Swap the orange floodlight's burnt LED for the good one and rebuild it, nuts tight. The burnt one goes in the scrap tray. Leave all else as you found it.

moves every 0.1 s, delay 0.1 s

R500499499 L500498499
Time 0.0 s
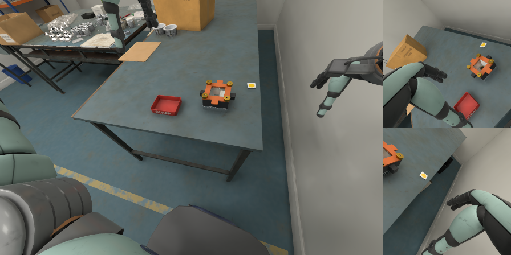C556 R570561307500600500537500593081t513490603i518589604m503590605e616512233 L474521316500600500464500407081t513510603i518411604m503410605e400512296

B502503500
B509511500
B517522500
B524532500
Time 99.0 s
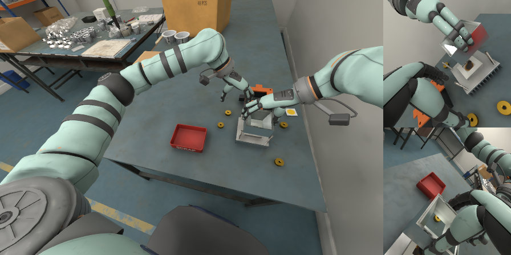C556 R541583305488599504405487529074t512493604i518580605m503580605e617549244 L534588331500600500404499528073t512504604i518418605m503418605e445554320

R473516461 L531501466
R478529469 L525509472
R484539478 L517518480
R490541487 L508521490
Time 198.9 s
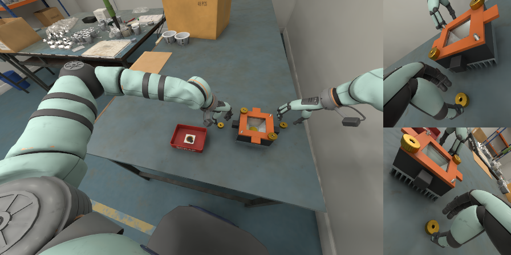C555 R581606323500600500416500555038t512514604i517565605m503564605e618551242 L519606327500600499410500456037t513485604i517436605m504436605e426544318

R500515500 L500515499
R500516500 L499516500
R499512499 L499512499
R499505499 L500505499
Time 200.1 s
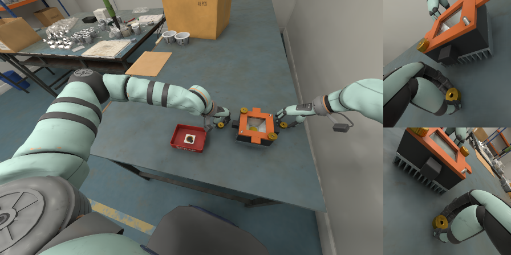C555 R582613324500600500416500555024t513521604i517558606m503557605e617555243 L519613328500600499410500457022t513479605i517444606m504444606e427549318

Ri500493498 Lt501493498i500502499m500503499
Ri500492498m500497499 Lt501492498
Lt500492498i500504499m500504499
Lt500492498i500505499
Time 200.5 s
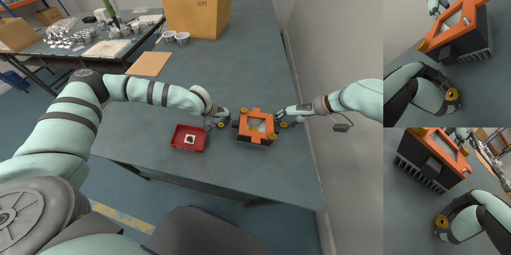C556 R582613324500600500416500555021t512523604i518557605m503556604e617555243 L519614328500600499410500457021t513477604i518443605m503444606e427549318

Rt501509498
hold
hold
R500492499500498500500 L499491499500499500500
R499485499500494500500 L500483498500498500500
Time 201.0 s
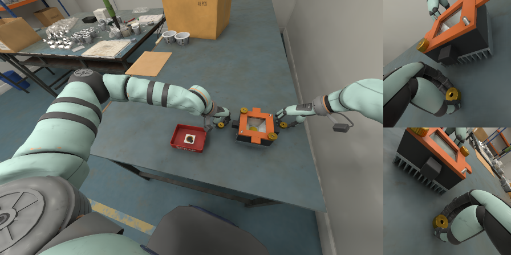C556 R582613324500600499416500554021t512523604i518557605m503555604e617555243 L519613328500600499410500456021t513477604i518443605m503445606e426548318

R498478498501488500500 L502473496500495500500
R497472499501482500500 L504464492500492500500
R494468499500478500500 L510460484500491500500t500491498i500506499m500504499
R490467499500476500500e485486522 L516461477500490501500t500490497m500505498
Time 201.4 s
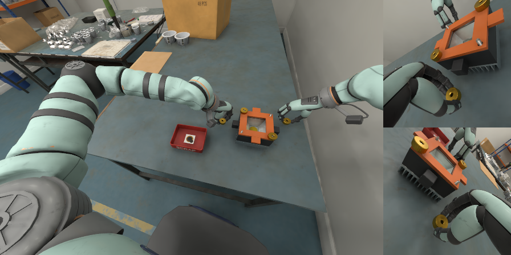C556 R581603324500600500406500535021t512523604i518557605m503555604e614552247 L521600325500600499415500448021t513477604i518443605m503445606e429540319

R486468500500476500500e482488524 L521468470500489501500i499507498
R481471500500476499500e479497525 L523477466500490500500
R475477500500475499500e475503527 L520486470500492500500
R472483500500476500500e473502526 L515491478500494500500
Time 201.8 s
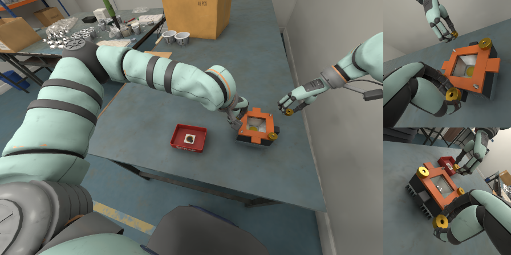C556 R574590324500600500400500498021t512523604i518557605m503555604e606548257 L530588312500600500423499436020t513477604i517444605m503445605e443531319

R473490500500480500500e474503523 L508495487
R478495500500484499500e476505518
R486497499500491499500
hold
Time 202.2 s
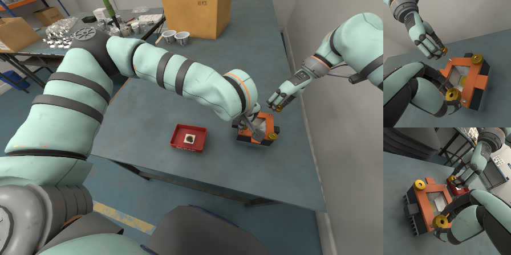C556 R563587324500600500405500470021t512523604i518557605m503555604e598549263 L533587308500600499426499433020t513478604i517444605m503445605e447530319

hold
hold
hold
R499504499 L499506499
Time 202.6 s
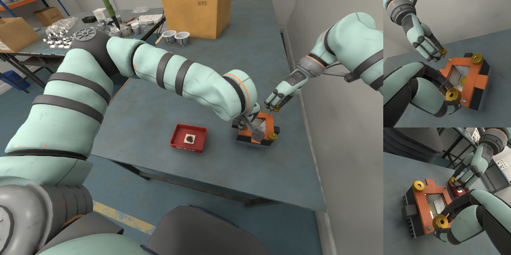C556 R563587324500600500405500469021t512523604i518557605m503555604e598550263 L533587308500600499426499433020t513478604i517444605m503445605e447530319

R500510500 L499513500
R500511500 L500513500
R500509499 L500510499
R500507498500500500500 L500506499
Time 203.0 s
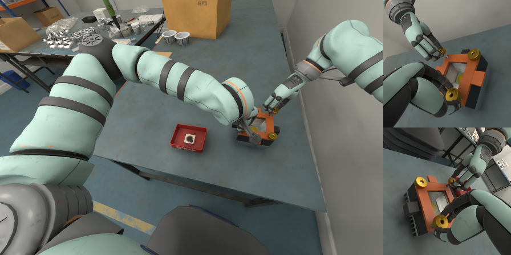C556 R563591325500600500405500469021t512523604i518557605m503555604e598552264 L533592308500600499426499433020t513478604i517444605m503445605e448533320

R499504498 L499504499
R499503498 L499502499
R499503499
hold
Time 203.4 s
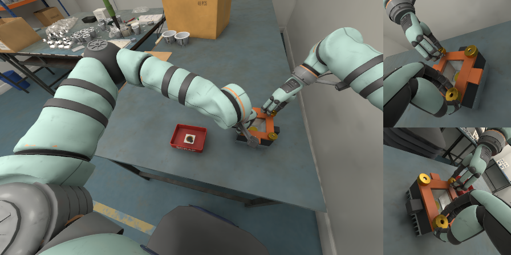C556 R563594325500600500405500469021t512523604i518557605m503555604e597554263 L533595308500600499426499433020t513478604i517444605m503445605e448535320

R500499498
hold
hold
R500499499500525500500t502511497i499491497m500497499 L499499498500525500500t500487497i500507498e483506501
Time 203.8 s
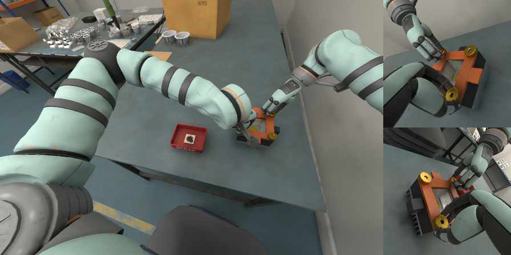C556 R563594325500600500405500469020t512523604i518557605m503555604e598554263 L533595308500600499426499433020t513478604i517444605m503446605e448535320

R499499499500549500500t503517495i499487496m500495499 L499499498500549500500t501481494i500511497m501506498
R499498498500555500500t503518495i499486496 L499498498500555500500t501480494i500513497m501507498
R499498498501555500500t503519494 L499498499500554500500t501481494i500513496e489519501
R499498499501556500500 L499499500500555499500m501508497e502532501
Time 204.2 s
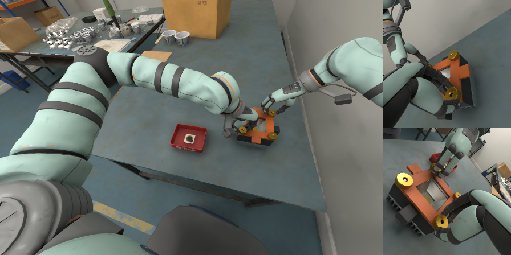C556 R563594324501600499407502536019t512524604i518557605m503554604e612554249 L533595308498600500400498494020t513476604i517443605m503445606e439540320

R499498499501557501500 L499499500500557499500
R499499499501557501500 L499499499500559500500
R498499500500556501500t503516495i499488497 L498499499500558500500t501484495i499511497m500506498
R498498501501538501500t501507499i500495499m500499500 L499498499499539499500t500493498i500505499m500503499
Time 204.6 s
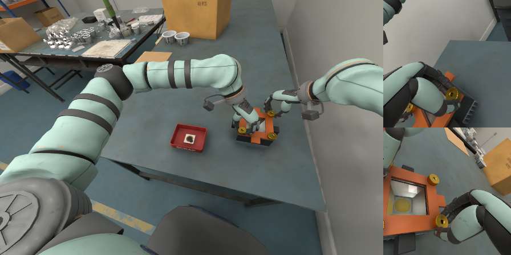C555 R563595325501600499468501595019t512524604i518556605m503554604e616547246 L533595309499600500432499573019t513476604i518444605m504445606e450551321

R499498501501513500500t501500500i500501500m500501500 L499498499500513500500t501500500i500499500m500499500
R499497499500483499500t500499500i500502500m500502500 L498497499501482500500t500501500i500499500
R499495499499457499500i500503500m500502500 L498495499501456500500t500501500i500498500m500498500
R499494499499444500500t500499500i500502500m500503500 L499494499500444500500t500502500i500498500m500498500
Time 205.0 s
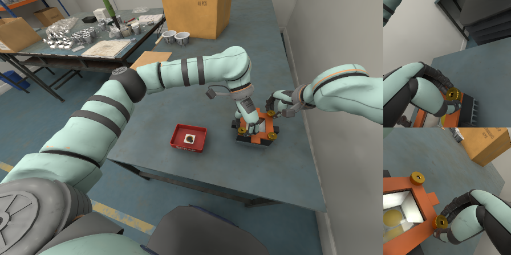C556 R563594324501600499469501595023t512522604i518559605m503555605e616547245 L533595308499600500432499574023t513478604i518442605m504443606e445549320

R500496499500442501500t500496500i500504500m500505500 L499496499500442500500t500504500i500496500m500495500
R500498500501444501500t500493500i500506500m500508500 L500498498500443499500t500507500i500493500m500492500
R500499499501445501500i500504500 L500498498500446499500i500495500m500494499
R499498499500450500500t501496500 L500498498500451499500i500498500
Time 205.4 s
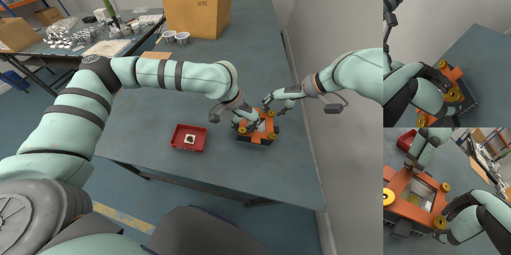C556 R563593325500600500408500538033t512517604i518563605m503561605e610554252 L533594308498600500400498496033t513483604i518436605m503437606e439538320

R499498499500457500500t501502500i500499500m501500501 L500498499500457499500t500499500m500501500
R499500499501465500500t501509500i500493500m501494501 L500499499500465499500t500492500i500507500m500507500
R499502499501474499500t500512500i500488500m500489500 L500501499500474499500t500488500i500512500m500512500
R500502498500484498500t500503500i500498500m500499500 L500501498500484499500i500512500m500511500
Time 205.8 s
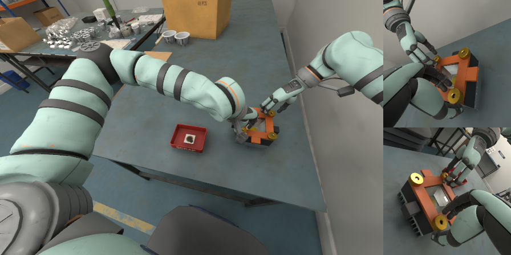C556 R563594325499600500402499478028t513520605i518561606m504561606e599554262 L533594308500600499420499440030t513481604i518438605m503439605e447535320

Rt500507498i500495498m500498499 L500500498500493500500t500496499i500501499m500500499
Rt501514495i500491496m500498498 L500500499t501490497i499503498m500498499
Rt501515495i499489497m500495498 Lt502483494i499508497m500501498
R500498499500516500500t501510497i499491498m500497499 L500499499500516500500t502482494i499509497
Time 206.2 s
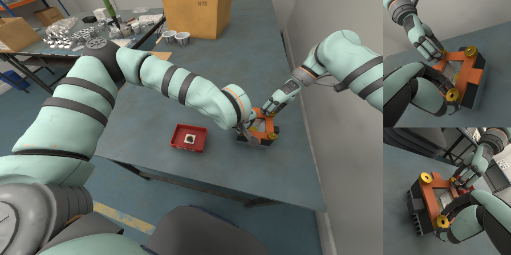C556 R563595325500600500405500469020t513525604i518558605m503557605e598554264 L533595308500600499426499432022t512478604i518443605m503443605e448534320

R499498499500540500500t501510497i499491498m500497499 L500499499500540500500t502481494i500512497m500506498
R499498499500553500500t502512497i500490498m500497499 L500499500500553500500
R500498499500554500500t502514496i500489497m500496499 L500499500500555500500
R500499499501554500500t503518494i499487497e525488473 L500499500500555499500e497527501
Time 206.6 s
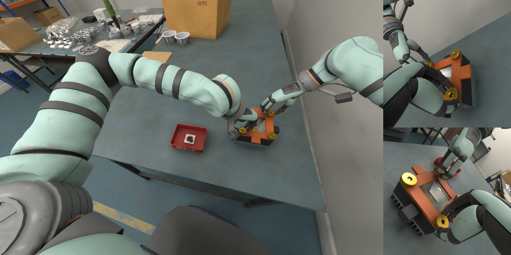C556 R563595325501600499404501529020t512525604i518558605m503557604e611555251 L533595308498600499401498486019t512476604i518444605m503444604e439538320

R499499499501556500500 L499499500499556499500
R499499500501557501500i499486496m501495499 L499499500499558499500
R499499500501557501500 L500499500499558499500
R499498500501547501500t501511497i499492498m500497499 L500499499499548499500t501489497i499508498m500503499
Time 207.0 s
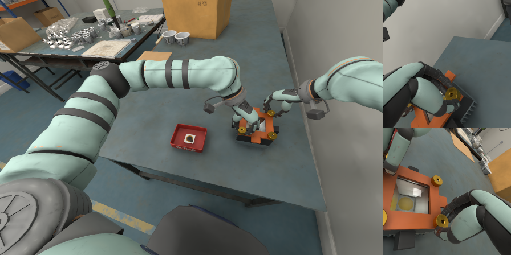C555 R563595325501600499459501591019t513525604i518557605m503556604e616545245 L533595309498600500425499566019t512476604i519443605m503444604e448550321

R499498501501525500500t500502500i499499500m499500500 L500499499500525499500t500498500i500501500m500501500
R499497501500498500500t500500499i499502500m499502500 L500498499500498500500t500501500i500499500m500499500
R500496500499470500500t500500499i500503500m500503500 L499496499500469500500t500501500i500498500m500498500
R500495499499451500500t501500499i500503500m500503500 L499495499501450500500t500501500i500498500m500497500
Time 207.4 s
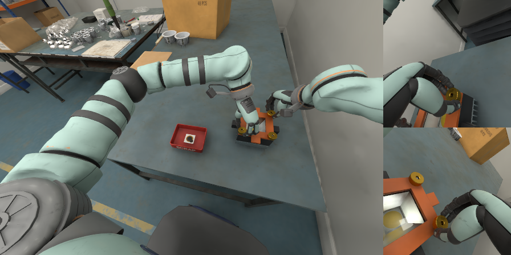C556 R563594325500600499478501598023t512522604i518558605m503556605e616544245 L533595308499600500440499580022t512478604i519442605m503444604e448550320

R500495499500444500500t500499500i500503500m500503500 L499495499500444500500t500502500i500497500m500497500
R500496500501443501500t500493500i500505500m500506500 L500497499500443499500t500507500i500494500m500494500
R500498500500445501500t500493501i500504500 L500498499500446499500
R500498500500447501500m500504501 L500498498500448499500t501505500i499497500m500496501
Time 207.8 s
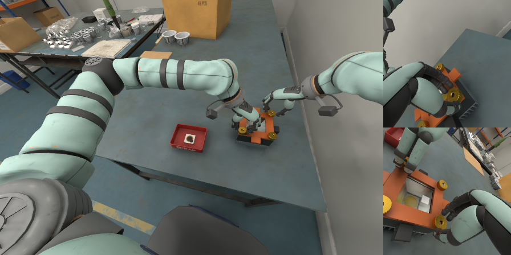C556 R563593325501600499418501558028t512521604i518562605m503560605e615550247 L533594308498600500402498518028t512480604i519439605m503440604e439542320

R500498500501453501500 L500498499500453499500
R499499499500460500500t500504500i500497500m501498500 L500498500500460499500t501496500i499503500m501502501
R499501499500469499500t500510500i500492500m501492500 L500500499500469499500t500490500i500509500m501508500
R500502499500478499500t500511500i500488500m500488500 L500502499500477500500t500489500i500512500m500512500
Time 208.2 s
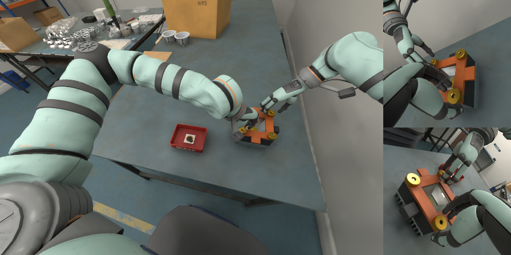C556 R563593325499600500401499489036t512516604i518564605m503564605e603553259 L533594308500600499413499450035t513484604i518436605m503436605e443535320

R500501498500488499500t501503500i500499500m500499500 L500501499500487500500t500495499i500503499m500502499
Rt501506498i500496499m500500499 Lt501489497i500506498m500502499
Rt502514495i499492497m500499498 Lt502482494i499510496m500503498
R500499499500505500500 L500499499500505500500t502482494i499511497
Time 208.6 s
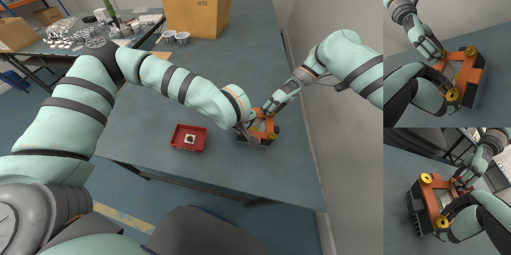C556 R563594325500600500405500468022t513524604i518558605m503558605e598553264 L533595308500600499426500432021t512477604i518443605m503443605e448534320

R499499499500526500500t501515496i499489497m500494499 L500499499500525500500t503481494i499512496m500505498
R499498499500547499500 L500499499500547501500
R499498499500553500500t501515495i500488497 L500499500500554500500
R499499499501552501500t501517494i500487496m501495498e528492471 L500499500500552499500i500512497e489516501
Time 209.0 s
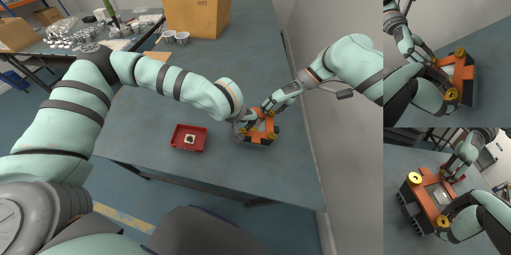C556 R563594325501600499401501516020t513525604i518558605m503557605e610554253 L533595308498600499403498474019t513476604i517443605m503445604e440538320

R500499500501553500500 L500499500500553499500t502482494e500530501
R500499500500556500500t501518494i499488497 L499499500499556499500
R499499500500557501500 L499499500499557499500
R500499500501556501500t501517495i498489497e498487504 L500499499500557500500t501484495
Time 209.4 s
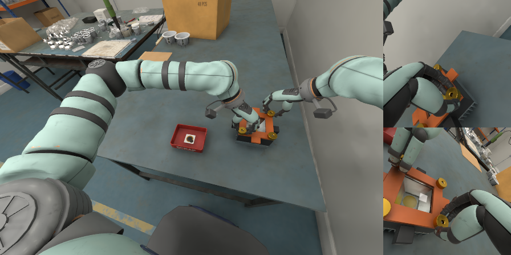C555 R563595325501600499437501578019t513525604i519557605m504556604e616547246 L533595309499600500410499544019t513475604i518443605m503444604e441547321

R500498501501541500500t501508498i499495499m500498500 L500499499500542500500t500492498i499506498m500503499
R500498501501518500500t501500500i500500499m500499500 L499498498500518499500t501500500i500499500m500501500
Rt501500500i501501500m500501500 L499498498t500501500m500499500
Rt500500499i501502500m500502500 Lt500501500i500498500m500498500
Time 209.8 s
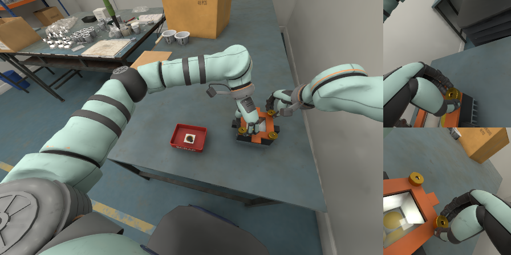C556 R563594325500600500490500600022t512522604i519557605m504556605e615542246 L533594308500600500451500587021t513477604i518442605m503444605e452551320

Rt500499499i500503500m500503500 L499499499t500501500i500498500m500497500
Rt500498500i500504500m500504500 Lt500502500i500496500m500496500
Rt500493500i499506500m500505500 Lt500507500i500495500m500494500
Rt500492500i499504500m500505500 Lt500508500
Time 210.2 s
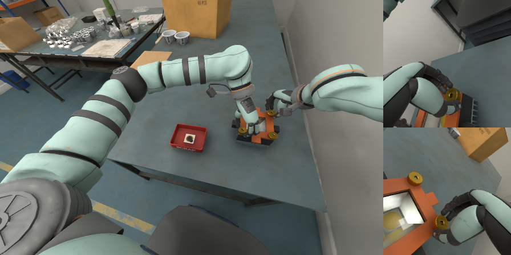C556 R563594325500600500490500600029t513519604i519562605m504560605e615542246 L533595308500600500451500587029t513480604i518438605m503440605e452551320

Rt500495500 Lt500506500
R499498499500496500500 L499498499500496500500m501498501
R499497498500476500500 L499497499500476501500
R500496498499455500500 L500496499500455500500
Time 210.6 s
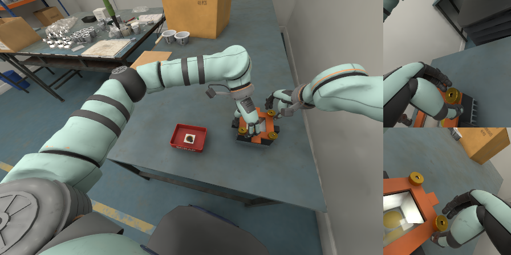C556 R563594324500600500482501598037t513514604i518564605m504564605e615542246 L533594308499600500444499583037t513486604i518436605m503436605e452551320

R500496499500446500500 L500497499500446500500
R500498500501443501500 L500498498500443499500
R500499499501444501500 L500498498500444499500
R499499499501446501500 L500498498500447499500
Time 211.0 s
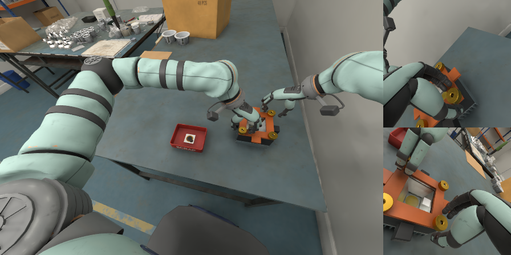C556 R563594324501600499416501555037t513514604i518564605m504564605e615548247 L533594308498600500401498515037t513486604i518436605m504436605e440543320

R499499499500451500500 L501498499500451499500
R499498499500457500500t500501500 L501498500500457499500t500499500m500502500
R499499499500466500500t500507500i500494500m500494500 L500499499500466499500t500493500i500506500m500507500
R499502499500475499500t500512500i500489500m500489500 L500502499500475499500t500488500i500511500m500512500
